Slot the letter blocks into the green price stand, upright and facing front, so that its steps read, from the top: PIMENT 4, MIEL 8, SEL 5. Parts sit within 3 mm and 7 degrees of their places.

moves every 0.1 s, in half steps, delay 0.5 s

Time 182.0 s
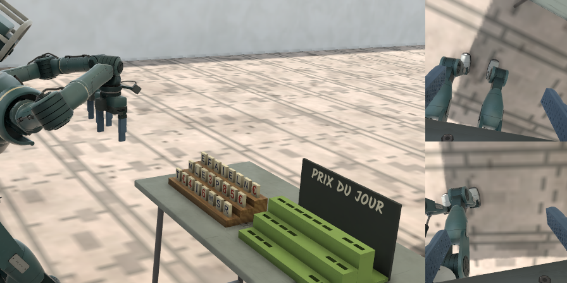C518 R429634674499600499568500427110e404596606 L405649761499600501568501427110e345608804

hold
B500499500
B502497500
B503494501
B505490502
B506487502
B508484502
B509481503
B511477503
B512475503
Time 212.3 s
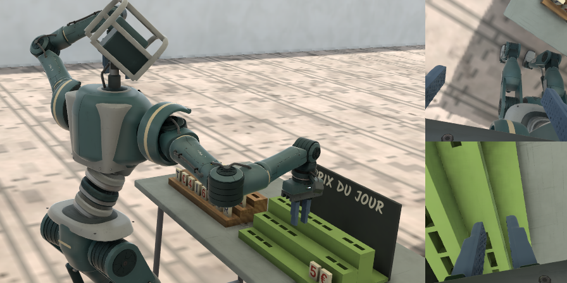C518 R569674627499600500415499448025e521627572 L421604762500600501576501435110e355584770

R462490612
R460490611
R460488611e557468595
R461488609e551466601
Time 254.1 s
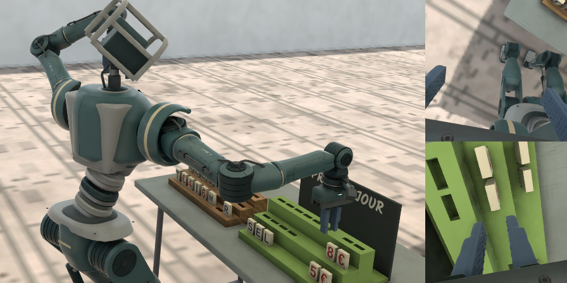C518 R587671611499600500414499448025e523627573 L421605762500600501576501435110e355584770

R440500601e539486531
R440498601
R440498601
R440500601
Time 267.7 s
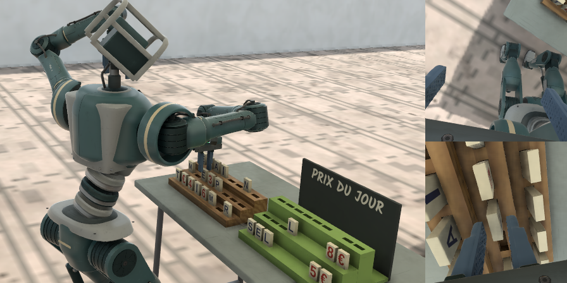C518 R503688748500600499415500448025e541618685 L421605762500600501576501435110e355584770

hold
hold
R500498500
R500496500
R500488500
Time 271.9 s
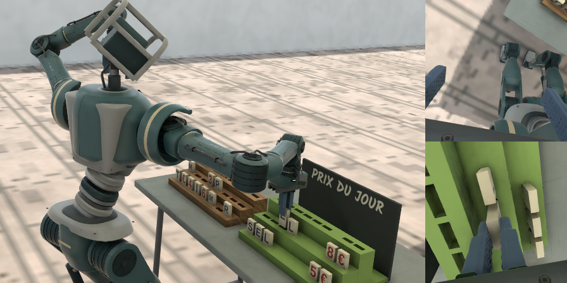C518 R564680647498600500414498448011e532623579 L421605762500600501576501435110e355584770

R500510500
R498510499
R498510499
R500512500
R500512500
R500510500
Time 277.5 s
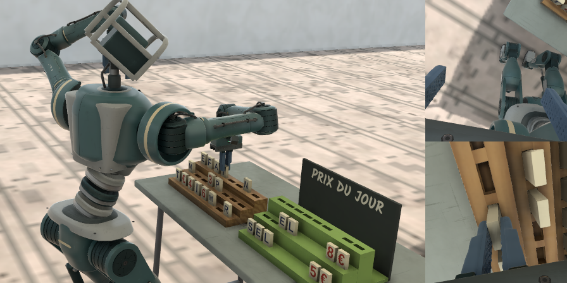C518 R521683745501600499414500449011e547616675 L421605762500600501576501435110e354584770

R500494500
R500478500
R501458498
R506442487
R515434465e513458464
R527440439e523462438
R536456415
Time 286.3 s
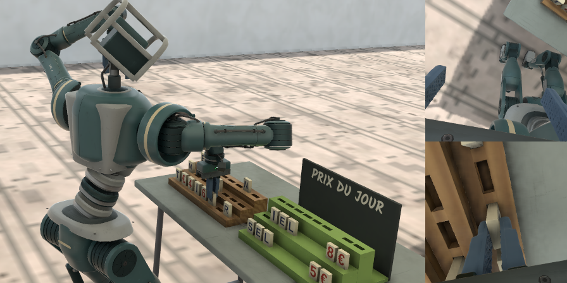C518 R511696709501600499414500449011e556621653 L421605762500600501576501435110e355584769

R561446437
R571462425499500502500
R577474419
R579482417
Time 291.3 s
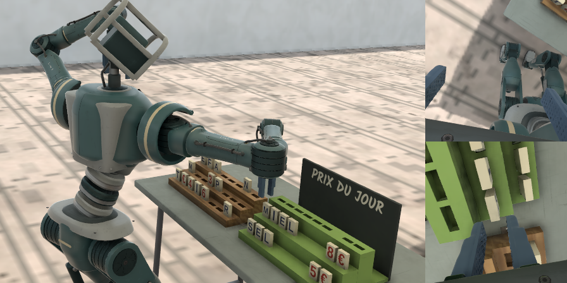C518 R549671670499600499414499448025e545618595 L421605762500600501576501435110e354584770

R429510591
R429510589
R429508591
R429508591e489490626
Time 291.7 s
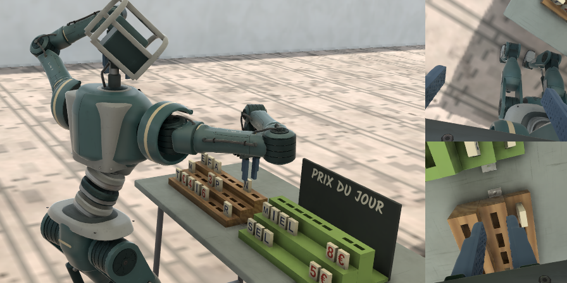C518 R535668687499600499415498448025e554613615 L421605762500600501576501435110e354584770

R429510591e480488621
R431508590e471496617
R431508590502500499500
R429510589
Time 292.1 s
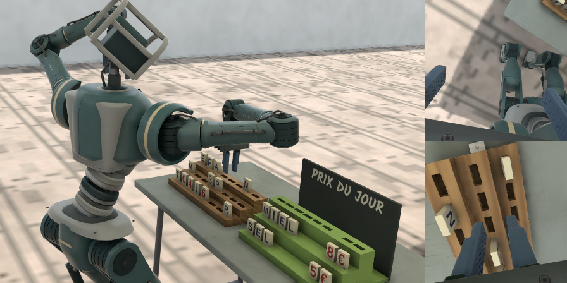C518 R521669706499600499414499448025e557611641 L421605762500600501576501435110e354584770

R429516589
R432526588
R438538581
R446556569
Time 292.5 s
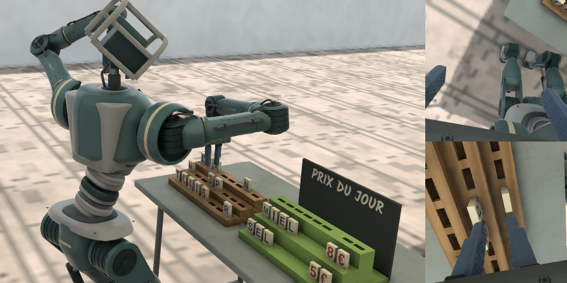C518 R506671725500600499414499448025e551610666 L421604762500600501576501435110e354584770

R458570554
R476578532
R491574516
R499556504
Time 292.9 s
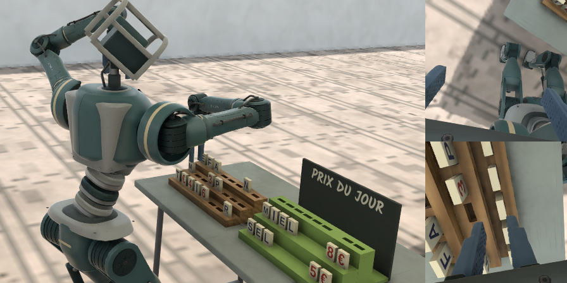C518 R491677744500600499414500448025e539614687 L421605762500600501576501435110e354584770

R502534501
hold
hold
hold
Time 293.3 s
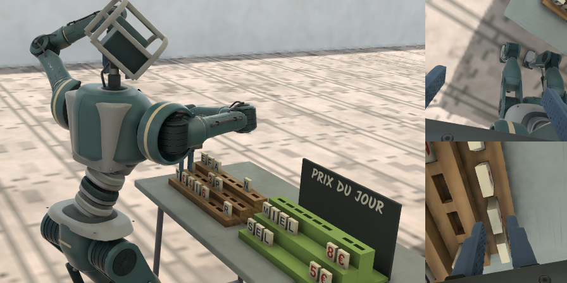C518 R485692752500600499414500448025e532623695 L421605762500600501576501435110e354584770

R500500500500500500475
hold
hold
hold
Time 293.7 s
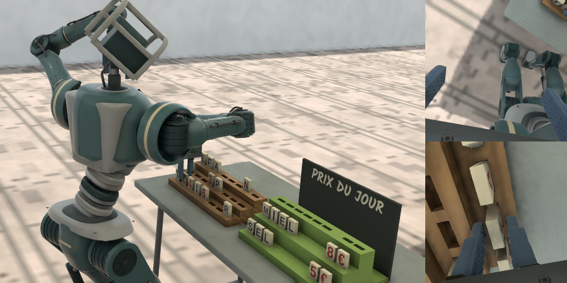C518 R485696752500600500414500448025e531625695 L421605762500600501576501435110e354584770

hold
hold
hold
hold
hold
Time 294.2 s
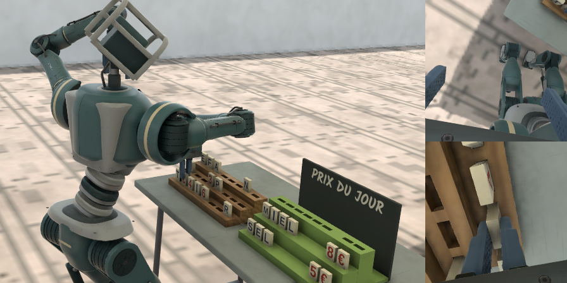C518 R485696752500600500414500448011e531625695 L421605762500600501576501435110e354584770

R500496500
R500484500
R500462500
R502440501
R502418499
R510412488e512444487
R524424470e528450469
R543446448
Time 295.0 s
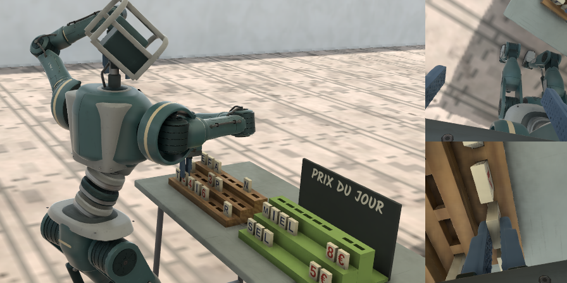C518 R485692752500600500414500448011e532623695 L421605762500600501576501435110e354584770

R559470428
R570486415
R573492411
R573492411
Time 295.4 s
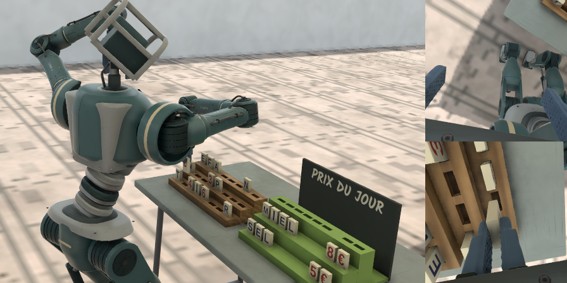C518 R487676749500600500414500448011e535613691 L420605762500600500576500435110e354584770

R573494411
R573494411
R573494411
R573492411e517496382
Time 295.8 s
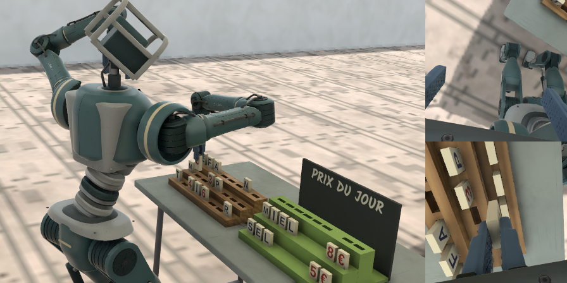C518 R501671732500600500414500448011e548610673 L421605762500600500576501435110e354584770

R573492411
R573492411
R573492409
R575492410
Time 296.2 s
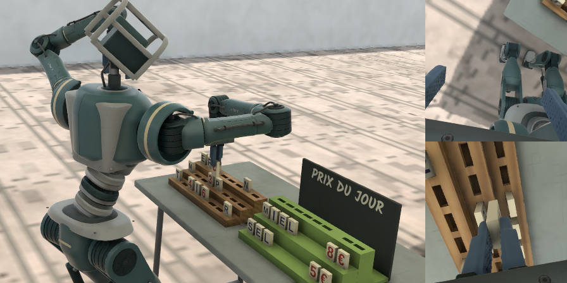C518 R516670714500600500414500448011e556611650 L421605762500600500576500435110e354584770

R573492409
R573492411501502498500
R573492411
R573492409
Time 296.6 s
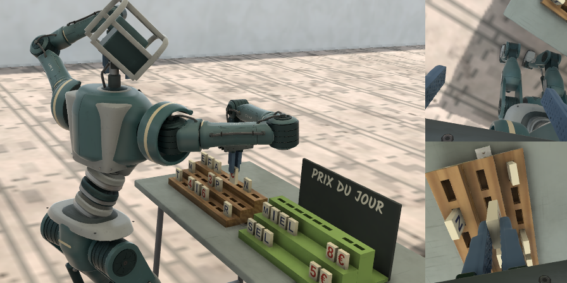C518 R531668695499600500414499448011e556612624 L421605762500600500576500435110e354584770

R573494409498500499500
R573494409
R573492409
R573492409
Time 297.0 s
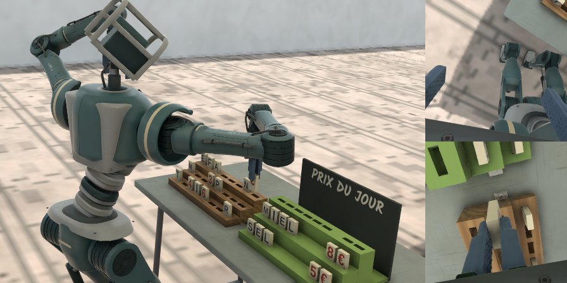C518 R547666677499600501414500449011e548616601 L421605762500600500576500435110e354584770

R573492411
R573492409e473512473 Le500498500
R571492411498500499500e479514481
R571492411
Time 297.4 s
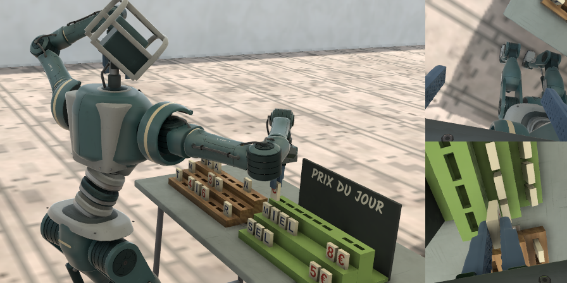C518 R562665658499600501414499449011e539619586 L421605762500600500576500435110e354584770

R571494409
R571494409
R573492411
R573494411
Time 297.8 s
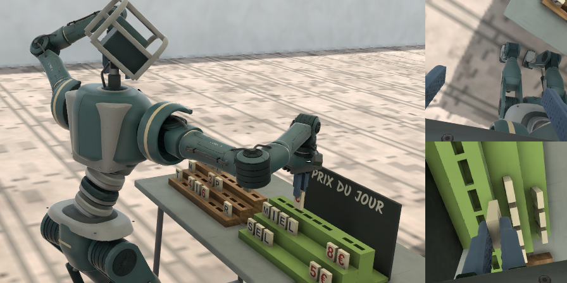C518 R577663639498600501414499449011e532622580 L421604762500600501576501434110e354584770

R572500413
R567508416496498499500
R559520428
R545528449
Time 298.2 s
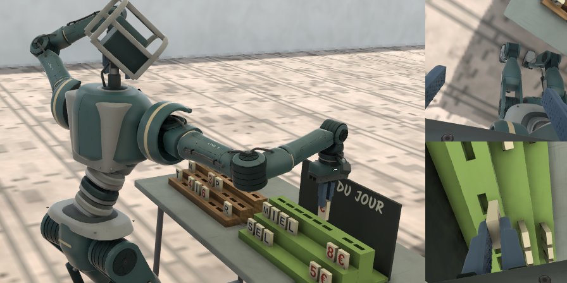C518 R592661620498600502414499449011e531622579 L421605762500600501576501435110e354584770

R527532473
R512526489
hold
hold
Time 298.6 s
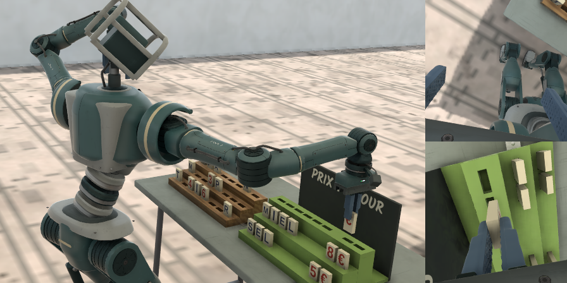C518 R606663603497600501414498448011e535620583 L421605762500600501576501435110e354584770

hold
hold
hold
R501500502
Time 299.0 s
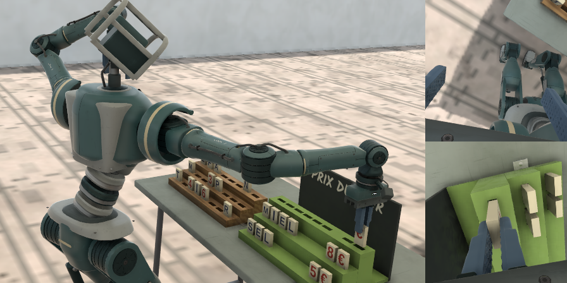C518 R610668599498600501414499448011e537619584 L421605762500600501576501435110e354584770

hold
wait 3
R498504501
R497508503
R499510502
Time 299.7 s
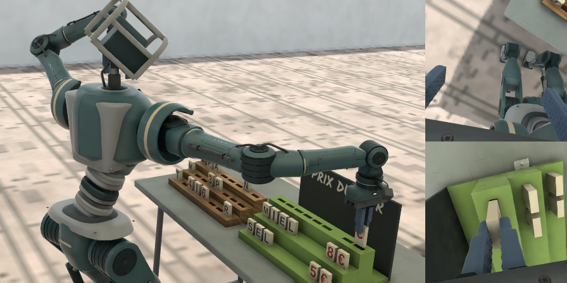C518 R610668600498600501414499448011e537619585 L421605762500600501576501435110e354584770

R500510500
R500510500
R500512500
R500512500
R500512500
R500510500
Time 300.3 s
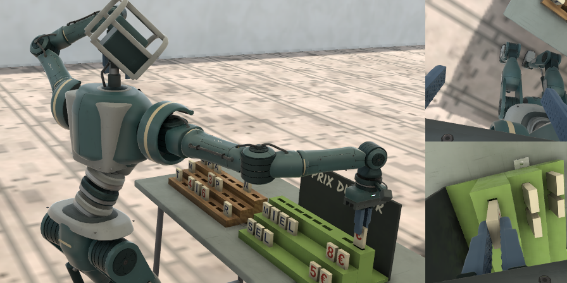C518 R610670600498600501414499448011e537619584 L421605762500600501576501435110e354584770

R500508500
hold
hold
hold
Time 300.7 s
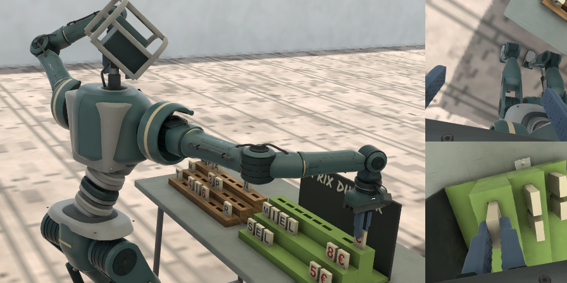C518 R610672600498600501414499448011e537620584 L421605762500600501576501435110e354584770

R500500500500500500514
hold
hold
hold
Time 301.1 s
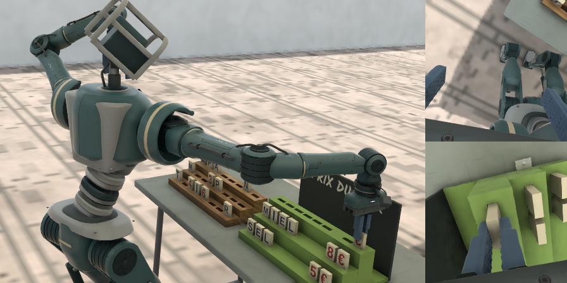C518 R609674600498600501414499448011e537620584 L421605762500600501576501435110e354584770

R500498500
R500494500
R500484500
R498466501
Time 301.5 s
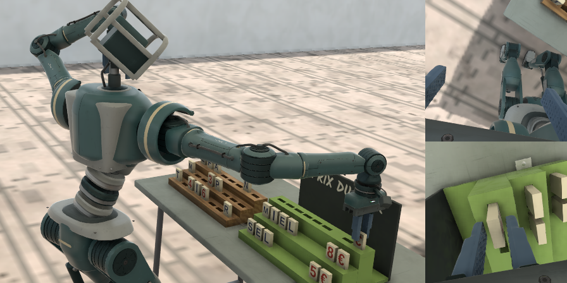C518 R609674600498600501414499448025e537620584 L421605762500600501576501435110e354584770

R490450512
R476442532
R459448552e488510486 Le502500501
R443464571
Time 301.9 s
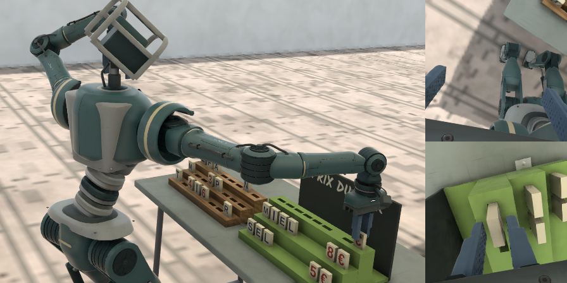C518 R609672600498600501414499448025e537620584 L421605762500600501576501435110e354584770

R433484584502502501500
R427498589
R427506591502500501500
R426510593
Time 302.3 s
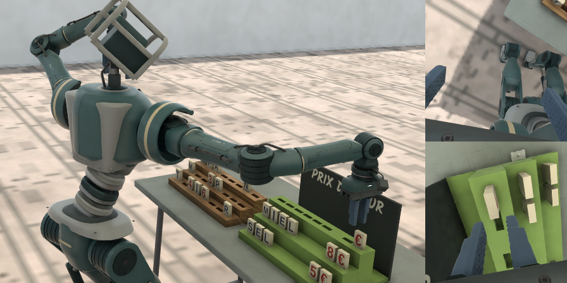C518 R605661606498600501414499448025e535620582 L421605762500600501576501434110e354584770

R428512593e503504505
R426512593
R426512593
R427512591
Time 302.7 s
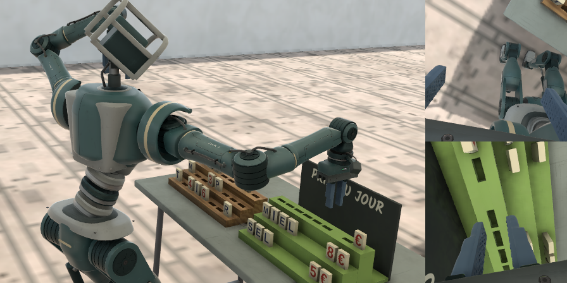C518 R590659623499600500414499449025e531621579 L421605762500600501576501435110e354584770

R427512591
R427512591
R425512590
R425512590
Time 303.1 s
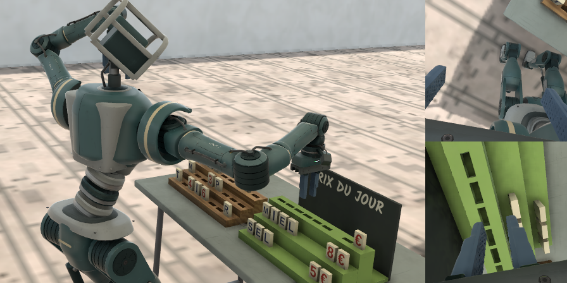C518 R575661642500600500414500449025e533621581 L421605762500600501576501435110e354584770

R427512591502500501500
R427510591e544480576
R427510591
R427510591
